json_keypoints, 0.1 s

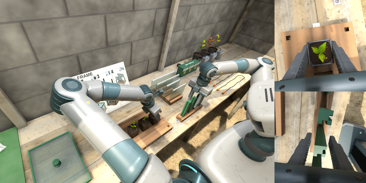R 409 -286 969, -1 0 -100, -99 -11 1, 43. L 460 -27 923, -1 -42 -91, -99 -10 6, 53. Base. Camera 74 390 1612, 62 -42 -67, -51 -86 7
{"right": {"points": [410.1, -285.6, 1088.6, 440.8, -282.2, 968.4, 377.9, -289.2, 968.8]}, "left": {"points": [461.8, 22.9, 1032.2, 423.8, -30.8, 925.4, 496.3, -23.6, 921.0]}, "base": [0.0, 0.0, 0.000]}

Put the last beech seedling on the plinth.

{"right": {"points": [410.5, -285.4, 1086.5, 441.3, -281.8, 966.4, 378.5, -288.8, 966.7]}, "left": {"points": [462.1, 23.1, 1031.1, 425.6, -30.1, 924.0, 494.9, -23.3, 919.7]}, "base": [0.0, 0.1, 0.000]}
